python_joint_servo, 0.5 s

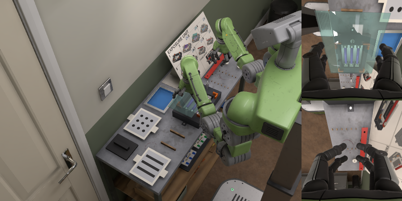R joints 33 -8 78 39 127 139 93, 456 -443 140, 0 0 -100, 100 0 0, 23, tips 19 -20 146, 18 20 146, -18 19 147, -18 -19 146. L joints -37 3 61 53 107 162 -36, 453 -78 167, 0 1 -100, 100 0 0, 126, tips 18 76 146, 18 -75 146, -18 -75 146, -18 76 145. Torso joints 785. Base. Camera -134 942 1562, 41 -50 -76, -82 -56 -7
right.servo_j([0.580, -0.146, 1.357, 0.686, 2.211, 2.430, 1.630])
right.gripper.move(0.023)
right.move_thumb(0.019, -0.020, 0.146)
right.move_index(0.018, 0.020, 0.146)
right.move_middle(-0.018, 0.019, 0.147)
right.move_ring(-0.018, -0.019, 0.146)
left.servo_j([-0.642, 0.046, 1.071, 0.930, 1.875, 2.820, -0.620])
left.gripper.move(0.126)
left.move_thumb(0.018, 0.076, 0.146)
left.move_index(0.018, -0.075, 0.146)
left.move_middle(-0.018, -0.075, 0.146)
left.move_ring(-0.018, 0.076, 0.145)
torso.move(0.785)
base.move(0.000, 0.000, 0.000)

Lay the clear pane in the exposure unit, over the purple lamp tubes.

right.servo_j([0.579, -0.151, 1.361, 0.688, 2.210, 2.433, 1.630])
left.servo_j([-0.787, 0.436, 0.513, 1.001, 2.128, 2.533, -0.225])
left.gripper.move(0.120)
left.move_thumb(0.018, 0.056, 0.151)
left.move_index(0.018, -0.044, 0.152)
left.move_middle(-0.018, -0.044, 0.152)
left.move_ring(-0.018, 0.043, 0.153)
